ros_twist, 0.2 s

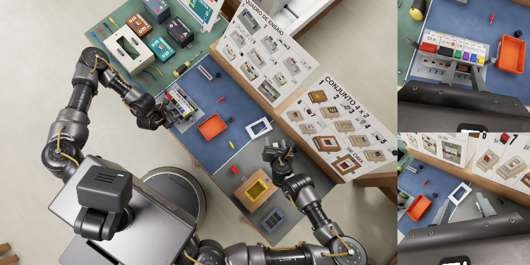R 563 -285 1060, 64 30 -71, 42 -91 0, 58. L 460 166 939, 60 -16 -79, -25 -97 0, 34. Base. Camera 218 -131 2184, 17 12 -98, 55 -83 0

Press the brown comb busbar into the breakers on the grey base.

right_twist: {linear: {x: 0.000, y: 0.000, z: 0.000}, angular: {x: 0.00, y: 0.00, z: 0.00}}
right_gripper: {position: 0.058}
left_twist: {linear: {x: 0.000, y: 0.000, z: 0.000}, angular: {x: 0.00, y: 0.00, z: 0.00}}
left_gripper: {position: 0.034}
cmd_vel: {linear: {x: 0.000, y: 0.000}, angular: {z: 0.00}}
